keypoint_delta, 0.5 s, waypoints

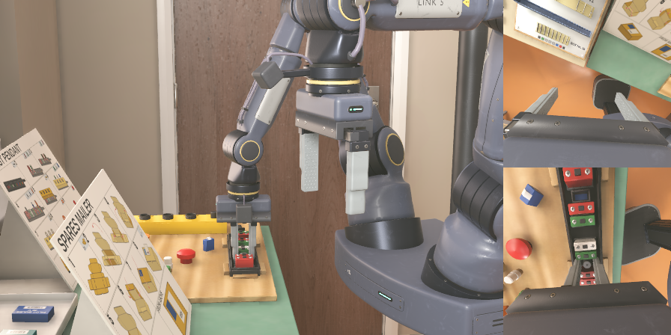R -19 480 1450, 0 100 0, 100 0 6, 22. L 95 205 851, 0 100 0, -36 0 93, 110. Base. Camera 523, 0 20 98, 100 0 0

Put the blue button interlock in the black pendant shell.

R495471506497501498505501502 L500500500500500500500500500 B500500500
